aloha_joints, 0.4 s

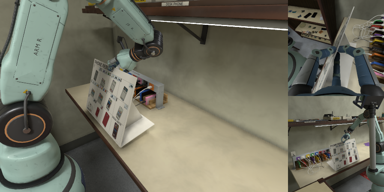R joints 1 11 113 52 84 -11, 340 190 295, -31 79 -54, 88 2 -48, 5, tips 0 -7 146, 10 7 143, -9 8 144. Torso joints 287. Base. Camera 8 -476 536, 55 70 -46, 79 -62 1
[0.018, 0.196, 1.964, 0.904, 1.466, -0.189, 0.04, 0.000, -0.007, 0.146, 0.010, 0.007, 0.143, -0.009, 0.008, 0.144, 0.287, 0.000, 0.000, 0.000]

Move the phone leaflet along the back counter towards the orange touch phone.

[-0.170, 0.212, 1.943, 0.998, 1.339, -0.091, 0.00, 0.000, 0.003, 0.140, 0.012, 0.003, 0.143, -0.009, -0.002, 0.141, 0.287, 0.000, 0.000, 0.000]
